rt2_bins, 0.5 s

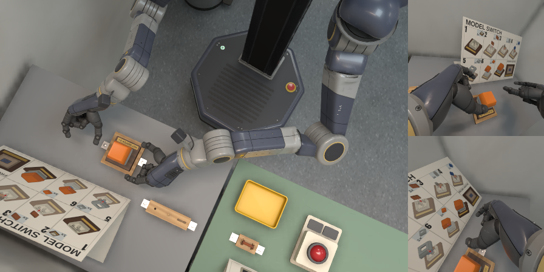R 606 -252 127, 73 24 -64, 31 -95 0, 42, tips 15 7 124, 15 86 125, 6 44 74, -10 40 66, -21 40 59. L 584 -84 146, 8 -82 -57, -100 -10 -1, 53, tips 15 0 124, 15 -93 125, 7 -43 74, -10 -40 66, -21 -40 59. Base. Camera 594 125 1171, -15 -9 -98, -53 85 0

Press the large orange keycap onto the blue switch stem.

1 128 128 128 128 128 128 142 128 128 128 128 128 128 128 128 128 128 128 128 128 128 128 128 128 128 128 128 128 113 128 128 128 128 128 128 128 128 128 128 128 128 128 128 128 128 128 128
